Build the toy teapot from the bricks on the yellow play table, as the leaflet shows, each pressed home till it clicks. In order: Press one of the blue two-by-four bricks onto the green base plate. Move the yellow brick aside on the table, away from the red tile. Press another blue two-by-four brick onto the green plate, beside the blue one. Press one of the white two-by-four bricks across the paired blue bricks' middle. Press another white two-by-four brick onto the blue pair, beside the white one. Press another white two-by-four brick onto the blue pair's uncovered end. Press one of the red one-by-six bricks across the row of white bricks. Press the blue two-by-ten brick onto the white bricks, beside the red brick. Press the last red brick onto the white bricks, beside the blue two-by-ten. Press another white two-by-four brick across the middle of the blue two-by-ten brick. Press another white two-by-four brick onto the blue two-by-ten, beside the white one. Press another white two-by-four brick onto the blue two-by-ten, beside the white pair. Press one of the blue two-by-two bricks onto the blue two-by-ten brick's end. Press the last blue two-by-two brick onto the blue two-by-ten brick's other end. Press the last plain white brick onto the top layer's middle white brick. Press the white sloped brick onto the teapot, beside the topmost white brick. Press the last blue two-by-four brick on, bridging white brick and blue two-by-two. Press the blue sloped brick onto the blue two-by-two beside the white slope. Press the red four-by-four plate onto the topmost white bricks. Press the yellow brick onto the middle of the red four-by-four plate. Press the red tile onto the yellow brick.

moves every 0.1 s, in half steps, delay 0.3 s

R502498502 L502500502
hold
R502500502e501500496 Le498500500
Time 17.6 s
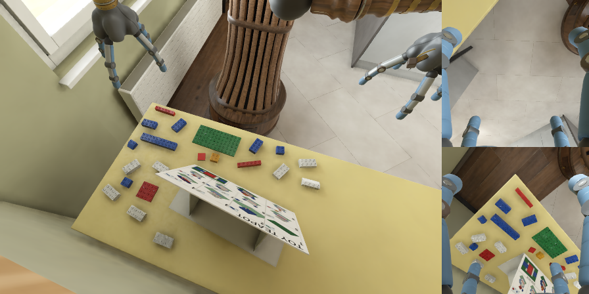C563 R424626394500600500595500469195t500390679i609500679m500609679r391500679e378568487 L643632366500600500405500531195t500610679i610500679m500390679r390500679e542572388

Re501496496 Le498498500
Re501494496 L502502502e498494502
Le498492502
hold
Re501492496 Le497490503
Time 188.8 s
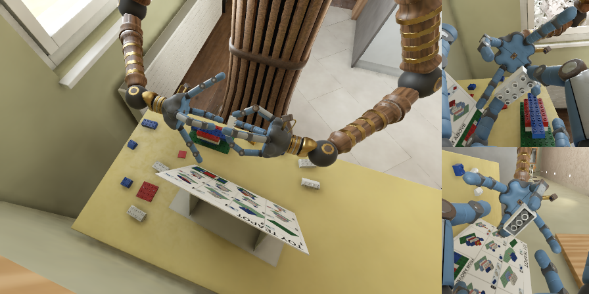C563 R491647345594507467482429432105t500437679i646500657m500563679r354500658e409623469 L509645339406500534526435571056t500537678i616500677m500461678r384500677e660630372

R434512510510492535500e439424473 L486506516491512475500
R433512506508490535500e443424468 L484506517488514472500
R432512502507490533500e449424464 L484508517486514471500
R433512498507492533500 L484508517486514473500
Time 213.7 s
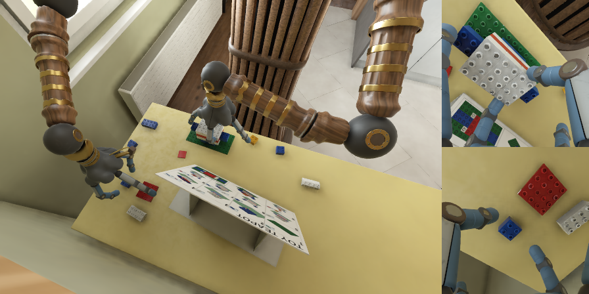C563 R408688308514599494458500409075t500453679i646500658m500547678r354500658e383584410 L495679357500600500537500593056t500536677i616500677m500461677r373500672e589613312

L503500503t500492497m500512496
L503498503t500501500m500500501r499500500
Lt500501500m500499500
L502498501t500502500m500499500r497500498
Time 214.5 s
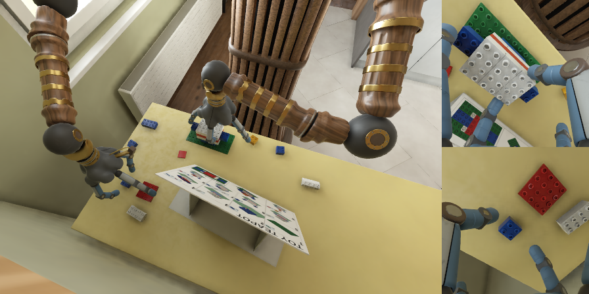C563 R408687308514599494458500409075t500453679i646500658m500547678r354500658e383583410 L495679357500600500537500593062t500539678i616500677m500458678r373500672e589613312

L565472486501494504500t500503501i516500490m500498501e572488488
L590488481501490504500i514500490r490500492e605492498
L602500480504490505500t500501500i513500490r494500495e625492509
L602512480504490505500r496500496e633486515
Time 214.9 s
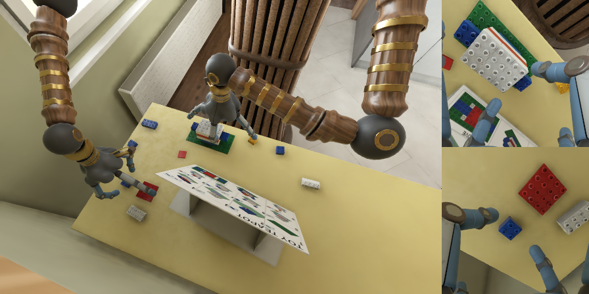C563 R408688308514599494458500409075t500453679i646500658m500547678r354500658e383583410 L500672356498600500535500594074t500546679i631500669m500452678r363500665e592611310

L602520478501488504500i504500496r498500498e633480521
L602526480501488504500i503500497r497500497e631476530
L600530480502488506500i504500496e631470538
L598534479504488505500
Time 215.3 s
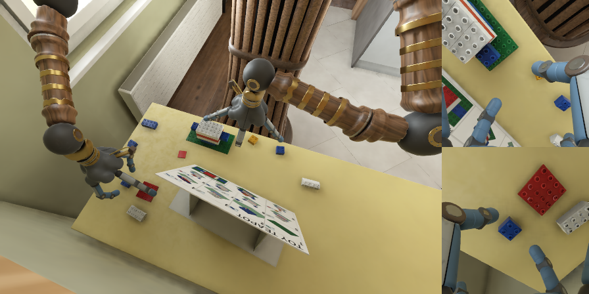C563 R408687308514599494458500409075t500453679i646500658m500547678r354500658e383583410 L521673351493600502528500596075t500547679i643500660m500453679r357500660e619609312

L596536480504490505500
L593536483501490504500
L583534483501490504500
L561528489501494504500e560464535
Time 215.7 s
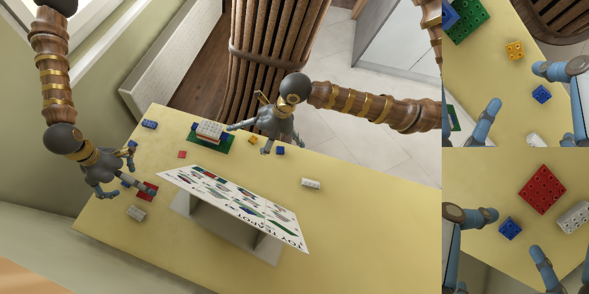C563 R408687308514599494458500409075t500453679i646500658m500547678r354500658e383584410 L543680346488599502519500598075t500547679i643500661m500453679r357500660e649602321

L542518493e534472518
L520508497
hold
hold
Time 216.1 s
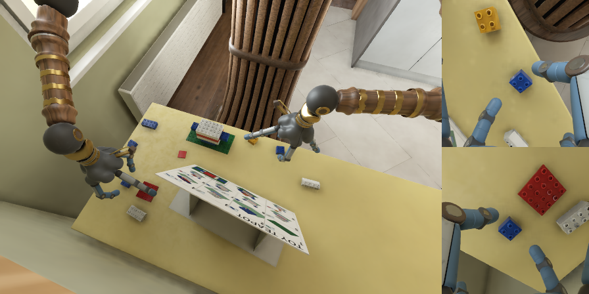C563 R408687308514599494458500409075t500453679i646500658m500547678r354500658e383584410 L559687343485599502513500599075t500547679i643500661m500453679r357500660e669594332

hold
hold
hold
hold
hold
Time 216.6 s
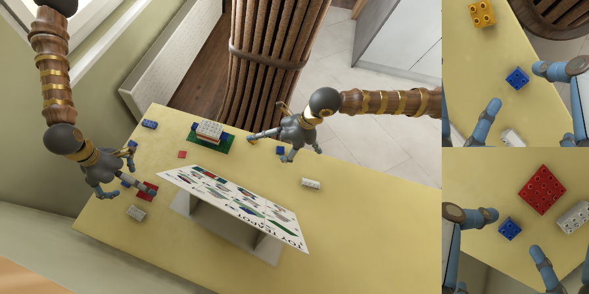C563 R408687308514599494458500409075t500453679i646500658m500547678r354500658e383584410 L560687343485599502513500599075t500547679i643500661m500453679r357500660e671592333

L499518502t500495500i503500497m500506500r497500498
L499536504t500489500m500512500
L501534504t500488500m500513500
L501520502t500488500m500513499
Lt500488500m500513499
Lt500488500m500513500
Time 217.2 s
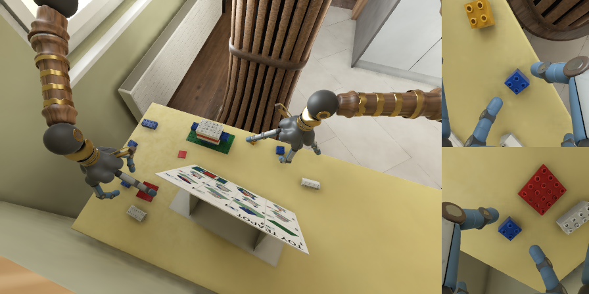C563 R408687308514599494458500409075t500453679i646500658m500547678r354500658e383584410 L560692343485599502513500599066t500543679i642500661m500457679r355500659e670595334

L502500499t500488500m500512500
Lt500497499m500505498
Lt500487493i502500498m500518489r505500504
L501498502t500477485i498500501m500532478r508500506
